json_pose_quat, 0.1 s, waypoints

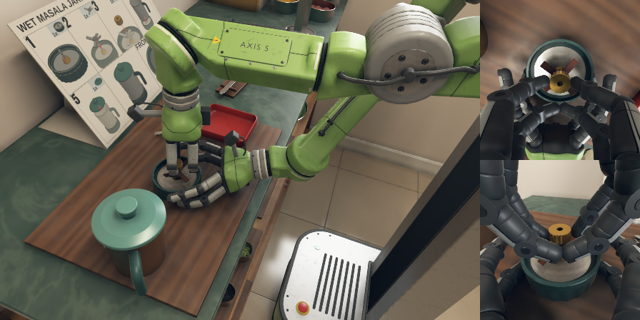R 506 256 41, 90 35 -25, 37 -93 0, 126, tips 19 -73 146, 18 69 147, -18 54 146, -18 -53 146. L 498 251 76, 0 0 -100, 40 -92 0, 24, tips 18 19 145, 18 -21 147, -18 -7 142, -18 7 142. Base. Camera 262 664 568, 20 -67 -71, -93 -35 7
{"right": {"position": [0.506, 0.256, 0.041], "rotation": [0.114, -0.778, -0.148, -0.600], "gripper": 0.126, "thumb": [0.019, -0.073, 0.146], "index": [0.018, 0.069, 0.147], "middle": [-0.018, 0.054, 0.146], "ring": [-0.018, -0.053, 0.146]}, "left": {"position": [0.498, 0.251, 0.076], "rotation": [0.001, 0.979, 0.205, 0.001], "gripper": 0.024, "thumb": [0.018, 0.019, 0.145], "index": [0.018, -0.021, 0.147], "middle": [-0.018, -0.007, 0.142], "ring": [-0.018, 0.007, 0.142]}, "base": [0.000, 0.000, 0.000]}

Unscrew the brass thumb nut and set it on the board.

{"right": {"position": [0.504, 0.253, 0.032], "rotation": [0.112, -0.781, -0.149, -0.596], "middle": [-0.018, 0.007, 0.138], "ring": [-0.018, -0.008, 0.139]}, "left": {"position": [0.498, 0.260, 0.076], "rotation": [0.001, 0.999, -0.042, 0.001], "gripper": 0.027, "thumb": [0.018, 0.022, 0.144], "index": [0.018, -0.023, 0.146], "middle": [-0.018, -0.009, 0.141], "ring": [-0.018, 0.009, 0.141]}}
